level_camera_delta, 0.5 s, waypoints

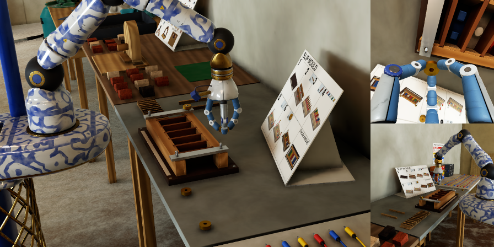R 69 650 1589, -1 100 0, 0 0 100, 23, tips 0 -21 146, 17 9 145, -17 9 145. Base. Camera 1638, -2 37 93, 100 7 0

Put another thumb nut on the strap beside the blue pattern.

R490510478500464500484t500514494i488491494m512491494 B500500500
